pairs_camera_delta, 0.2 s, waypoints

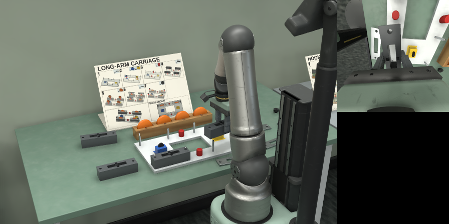R 214 57 1747, 2 89 45, -53 -37 76, 42. Base. Camera 959, -3 -89 -45

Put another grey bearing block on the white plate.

position x=+20 y=+3 z=+14 rotation rx=+0.4 ry=+6.9 rz=+2.9 grip=-10 | base forward=+0 left=+0 turn_left=+0.0
